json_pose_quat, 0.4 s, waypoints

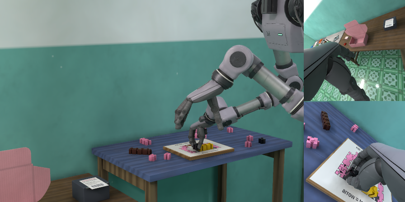R 275 -430 48, 4 -1 -100, 52 -85 3, 18, tips 15 32 124, 22 65 125, 5 64 125, -12 43 56, -28 40 51. L 393 287 310, 2 2 -100, -95 32 -1, 96, tips 15 12 123, 26 -105 124, 5 -106 125, -16 -106 122, -40 -102 103. Base. Camera 626 1558 611, -7 -98 -18, -100 8 -1
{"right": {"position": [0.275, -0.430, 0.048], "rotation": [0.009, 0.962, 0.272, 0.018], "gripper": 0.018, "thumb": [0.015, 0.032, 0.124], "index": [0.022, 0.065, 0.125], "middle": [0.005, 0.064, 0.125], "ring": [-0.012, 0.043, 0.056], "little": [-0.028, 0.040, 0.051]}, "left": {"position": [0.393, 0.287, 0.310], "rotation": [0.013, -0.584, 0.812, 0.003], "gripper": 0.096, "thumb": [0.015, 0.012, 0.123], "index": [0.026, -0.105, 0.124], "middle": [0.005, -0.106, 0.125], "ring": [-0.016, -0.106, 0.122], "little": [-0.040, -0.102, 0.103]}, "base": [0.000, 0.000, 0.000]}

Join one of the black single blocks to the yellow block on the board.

{"right": {"position": [0.275, -0.430, 0.038], "rotation": [0.012, 0.962, 0.272, 0.013], "gripper": 0.003, "thumb": [0.019, 0.064, 0.109], "index": [0.021, 0.048, 0.119], "middle": [0.005, 0.047, 0.117]}}
